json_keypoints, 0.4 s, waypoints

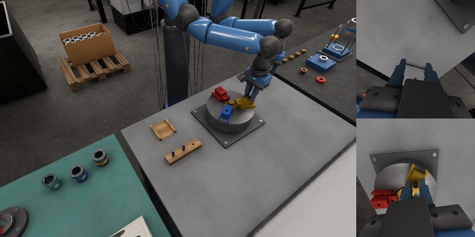R 459 222 141, 0 0 -100, 86 51 0, 20. L 299 375 118, 0 0 -100, -59 -81 0, 46. Base. Camera 1010 -177 715, -64 10 -76, 17 99 -1
{"right": {"points": [459.2, 221.7, 261.2, 441.9, 211.7, 141.2, 476.1, 231.8, 141.2]}, "left": {"points": [298.7, 374.9, 238.4, 279.7, 348.5, 118.4, 318.5, 401.5, 118.5]}, "base": [0.0, 0.0, 0.000]}

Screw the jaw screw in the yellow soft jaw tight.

{"right": {"points": [458.9, 221.6, 260.9, 450.0, 216.7, 140.9, 467.4, 226.5, 140.9]}, "left": {"points": [298.6, 374.6, 238.6, 279.5, 348.3, 118.5, 318.3, 401.3, 118.7]}}
